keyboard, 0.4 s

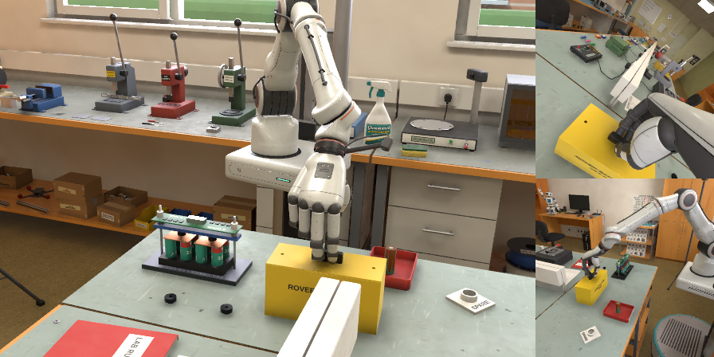R 134 542 1108, 1 100 -1, -29 -1 -96, 9, tips 21 51 176, 34 81 178, 9 81 177, -14 57 88, -30 57 79. Base. Camera 686, 1 33 94, 100 -2 0

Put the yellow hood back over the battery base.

> r7 s1 x9 ring -1 1 -5 little -1 0 -3
